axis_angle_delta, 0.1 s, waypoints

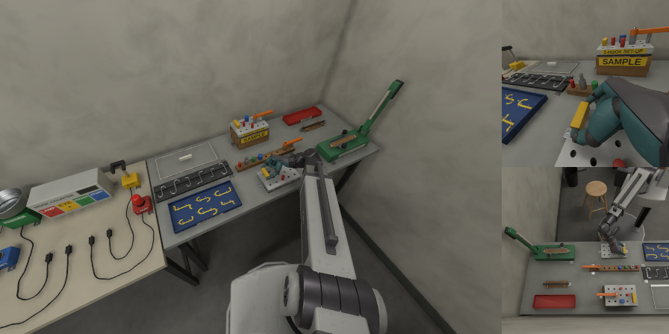R 582 67 65, -29 64 -71, 91 41 0, 28, tips 15 12 123, 14 77 123, 7 33 70, -8 28 64, -17 31 57. Base. Camera 30 167 784, 63 -3 -78, -5 -100 0

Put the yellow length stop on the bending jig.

position: -0.1 0.0 -1.2; rotation: 0.00 0.21 -0.98 0.9; gripper: 1.2; thumb: 0.2 2.5 -0.5; index: 0.4 -2.7 -0.5; middle: 0.0 -0.1 0.1; ring: 0.0 0.0 -0.1; little: 0.1 -0.1 0.2
base: 0.0 0.0 0.0
